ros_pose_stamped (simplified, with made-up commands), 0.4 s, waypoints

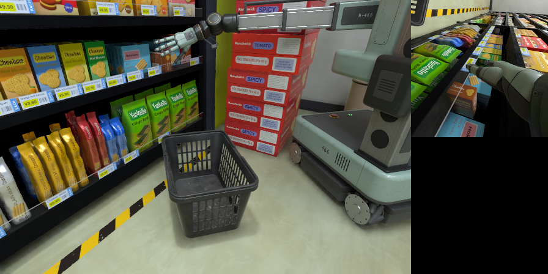R 414 843 575, 64 58 -50, -67 74 0, 55, tips 72 79 93, 32 142 99, 6 155 101, -23 147 95. Camera -718 933 707, 87 -19 -46, -22 -98 0
pose: {position: {x: 0.4143, y: 0.8425, z: 0.5748}, orientation: {x: -0.312, y: 0.808, z: 0.181, w: 0.467}}
gripper: {position: 0.0547}
thumb: {thumb_x: 0.0717, thumb_y: 0.0785, thumb_z: 0.0934}
index: {index_x: 0.0323, index_y: 0.1418, index_z: 0.0989}
middle: {middle_x: 0.0057, middle_y: 0.1546, middle_z: 0.1010}
ring: {ring_x: -0.0226, ring_y: 0.1469, ring_z: 0.0948}

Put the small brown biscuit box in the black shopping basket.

pose: {position: {x: 0.4139, y: 0.8431, z: 0.5746}, orientation: {x: -0.312, y: 0.808, z: 0.180, w: 0.467}}
gripper: {position: 0.0960}
thumb: {thumb_x: 0.0167, thumb_y: -0.0102, thumb_z: 0.1243}
index: {index_x: 0.0207, index_y: 0.1059, index_z: 0.1244}
middle: {middle_x: 0.0037, middle_y: 0.1107, middle_z: 0.1262}
ring: {ring_x: -0.0132, ring_y: 0.1149, ring_z: 0.1187}
